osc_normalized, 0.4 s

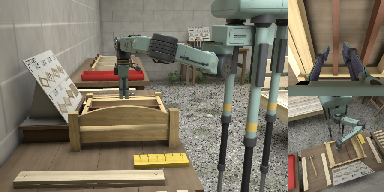R 646 -117 139, 0 0 -100, 0 100 0, 40. Base. Camera 639 1213 489, -7 -96 -26, -100 7 -1

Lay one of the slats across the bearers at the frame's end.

[0.000, 0.000, 0.000, 0.000, 0.000, 0.000, 0.34, 0.000, -0.052, 0.000]
